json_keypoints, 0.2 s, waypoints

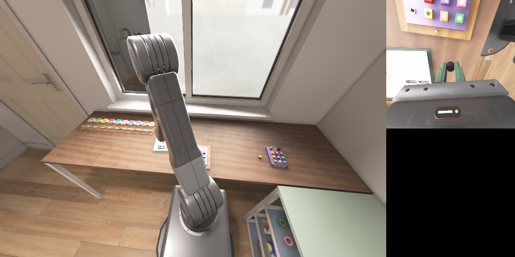R 358 139 63, 0 0 -100, -98 -21 0, 18. Base. Camera -88 9 739, 71 7 -70, 10 -100 0
{"arm": {"points": [358.5, 138.8, 182.9, 376.6, 143.3, 62.9, 339.9, 135.5, 63.0]}, "base": [0.0, 0.0, 0.000]}

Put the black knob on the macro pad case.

{"arm": {"points": [383.8, 98.9, 185.9, 393.4, 100.4, 65.9, 373.7, 97.2, 65.9]}, "base": [0.0, -0.1, 0.000]}
